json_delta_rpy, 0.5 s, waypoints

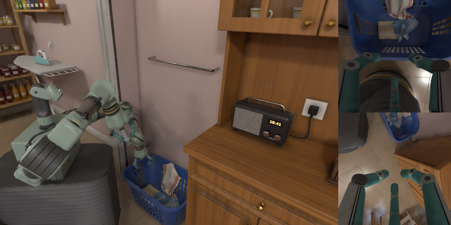R 409 -142 921, 28 19 -94, 95 -22 23, 30, tips 0 -22 146, 20 11 146, -20 11 147. L 430 261 474, 8 20 -98, 96 -27 3, 67, tips 0 41 146, 36 -21 146, -36 -21 147. Camera 531 -909 1400, 6 90 -43, 100 -7 0

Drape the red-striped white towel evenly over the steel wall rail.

{"right": {"position": {"x": 0.0, "y": 0.2, "z": -0.2}, "thumb": {"thumb_x": 0.0, "thumb_y": -0.7, "thumb_z": 0.1}, "index": {"index_x": 0.3, "index_y": 0.0, "index_z": -0.1}, "middle": {"middle_x": 0.1, "middle_y": -0.1, "middle_z": 0.0}}, "left": {"position": {"x": -28.2, "y": -27.9, "z": -158.6}, "rotation": {"roll": -2.0, "pitch": 2.2, "yaw": 0.1}, "index": {"index_x": 0.1, "index_y": 0.0, "index_z": -0.1}, "middle": {"middle_x": 0.1, "middle_y": 0.0, "middle_z": -0.1}}}
